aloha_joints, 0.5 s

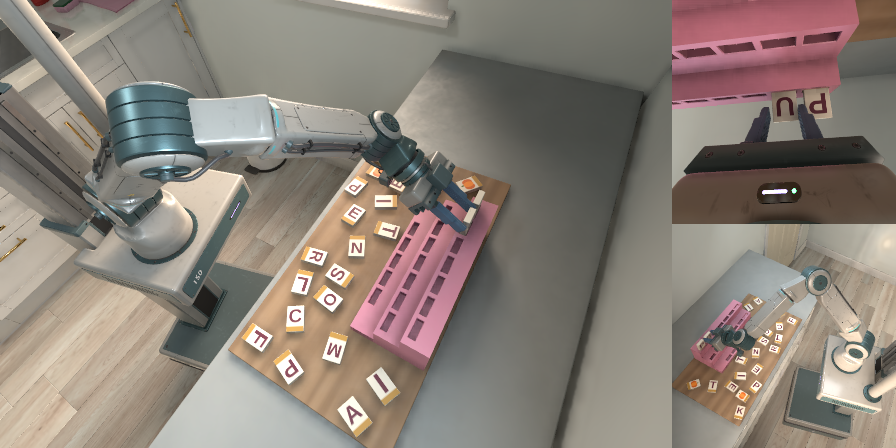R joints 15 45 51 101 69 -53 -69, 724 135 149, 79 -19 -58, 25 97 1, 40. Torso joints 512. Base. Camera 670 -281 718, -26 50 -83, 95 30 -11
[0.270, 0.783, 0.889, 1.759, 1.212, -0.930, -1.209, 0.36, 0.512, 0.000, 0.000, 0.000]

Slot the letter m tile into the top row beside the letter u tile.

[0.398, 0.714, 0.983, 1.882, 1.208, -0.851, -1.076, 0.36, 0.512, 0.000, 0.000, 0.001]
